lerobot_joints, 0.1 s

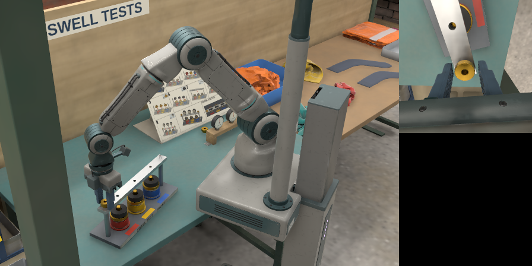R joints -55 35 -3 102 3 43 151, 373 407 990, 0 0 -100, -98 19 0, 37. Torso joints 602. Base. Camera -413 1325 1967, 39 -76 -53, -88 -47 2
{"j1.pos": -55.1, "j2.pos": 34.7, "j3.pos": -3.5, "j4.pos": 102.2, "j5.pos": 3.0, "j6.pos": 43.4, "j7.pos": 151.2, "grip.pos": 33, "t1.pos": 601.6, "forward.pos": 0.0, "left.pos": 0.0, "turn_left.pos": 0.0}

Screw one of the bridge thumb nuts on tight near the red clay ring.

{"j1.pos": -56.8, "j2.pos": 34.6, "j3.pos": -5.7, "j4.pos": 102.5, "j5.pos": 4.5, "j6.pos": 42.9, "j7.pos": 158.0, "grip.pos": 33, "t1.pos": 601.6, "forward.pos": 0.0, "left.pos": 0.0, "turn_left.pos": 0.0}
